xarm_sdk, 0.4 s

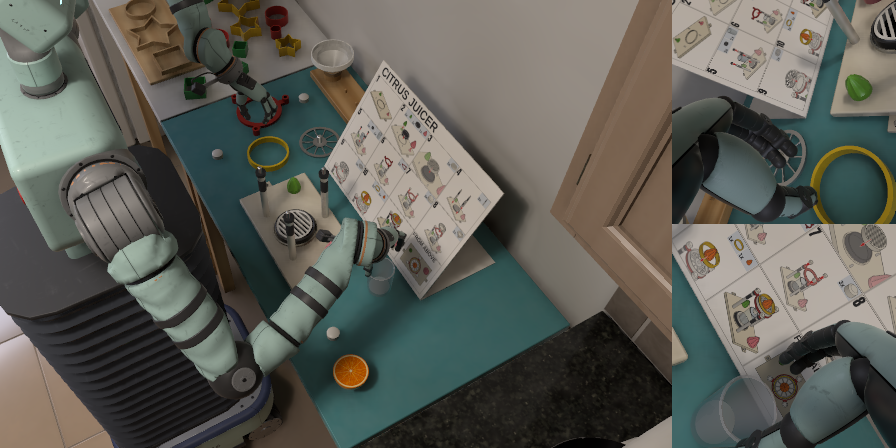R 451 -292 907, 1 0 -100, 94 35 1, 70, tips 13 -2 105, 18 80 105, 4 81 105. L 391 162 931, -1 0 -100, -76 64 0, 28, tips 13 -19 104, 18 -59 105, 3 -59 105. Base. Camera 33 -878 1999, 28 52 -81, 88 -48 -1
right.set_servo_cartesian([450.7, -291.6, 907.0, 179.7, 0.0, 110.4])
right.set_gripper_position(737)
right.move_thumb(12.5, -2.0, 104.5)
right.move_index(18.1, 80.2, 105.3)
right.move_middle(3.6, 80.7, 105.1)
left.set_servo_cartesian([391.4, 162.2, 930.9, 179.8, -0.3, -130.1])
left.set_gripper_position(294)
left.move_thumb(12.8, -19.0, 104.3)
left.move_index(17.7, -59.5, 105.4)
left.move_middle(3.2, -59.5, 105.0)
base.move(0.0, 0.0, 0.0)

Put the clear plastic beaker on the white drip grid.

right.set_servo_cartesian([449.5, -290.9, 888.9, 179.7, 0.0, 110.4])
right.set_gripper_position(741)
right.move_thumb(12.7, -2.3, 104.5)
right.move_index(18.1, 80.4, 105.2)
right.move_middle(3.1, 80.9, 105.0)
left.set_servo_cartesian([391.4, 162.1, 930.9, 179.8, -0.3, -130.1])
left.set_gripper_position(293)
left.move_thumb(12.7, -19.0, 104.3)
left.move_index(18.4, -60.0, 105.5)
left.move_middle(3.2, -59.1, 104.8)
base.move(0.0, -0.1, 0.0)
